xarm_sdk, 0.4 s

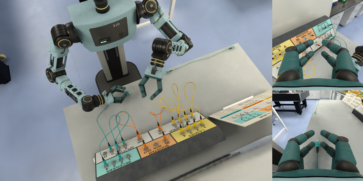R 364 -39 59, -7 94 -32, 100 8 0, 14, tips 19 -15 131, 19 15 131, -19 15 131, -19 -15 131. L 522 41 300, 66 -56 -50, -64 -76 0, 20, tips 19 18 131, 19 -18 131, -19 -18 131, -19 18 132. Base. Camera 794 -105 1075, -37 12 -92, 38 93 -3
right.set_servo_cartesian([364.3, -39.2, 58.6, -179.5, -71.2, 94.0])
right.set_gripper_position(105)
right.move_thumb(18.6, -15.2, 131.3)
right.move_index(18.6, 14.8, 131.0)
right.move_middle(-18.6, 15.0, 130.9)
right.move_ring(-18.6, -14.7, 130.8)
left.set_servo_cartesian([522.4, 41.1, 300.3, -180.0, -59.9, -40.1])
left.set_gripper_position(153)
left.move_thumb(18.6, 18.2, 131.2)
left.move_index(18.6, -18.1, 131.0)
left.move_middle(-18.6, -18.3, 131.1)
left.move_ring(-18.6, 18.2, 131.5)
base.move(0.0, 0.0, 0.0)

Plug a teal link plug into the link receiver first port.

right.set_servo_cartesian([364.5, -38.9, 49.9, -180.0, -70.9, 94.6])
right.set_gripper_position(106)
right.move_thumb(18.6, -15.4, 131.4)
right.move_index(18.6, 15.2, 131.1)
right.move_middle(-18.6, 15.3, 131.0)
right.move_ring(-18.6, -15.4, 131.2)
left.set_servo_cartesian([522.4, 41.2, 300.4, -180.0, -59.9, -40.1])
left.move_middle(-18.6, -17.7, 131.0)
left.move_ring(-18.6, 17.9, 131.4)
base.move(0.0, 0.1, 0.0)
